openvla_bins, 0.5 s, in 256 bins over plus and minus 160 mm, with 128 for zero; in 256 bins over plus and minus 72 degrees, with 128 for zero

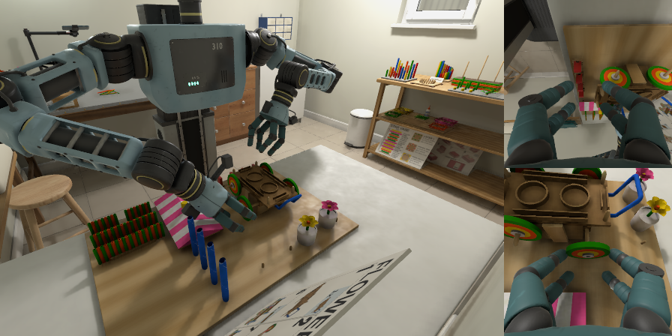R -33 104 573, 57 50 66, 57 34 -75, 56, tips 18 -36 131, 19 36 131, -19 29 130, -19 -30 130. L 26 -63 745, -41 90 13, 58 37 -73, 38, tips 19 27 131, 19 -27 131, -19 -27 131, -19 27 131. Base. Camera 429, 0 -86 -51

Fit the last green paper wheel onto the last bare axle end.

131 129 132 129 129 128 94 128 128 128 128 128 128 128 128 128 128 128 128 128 128 128 128 128 128 87 128 128 128 128 128 128 128 128 128 128 128 128 128 128 128
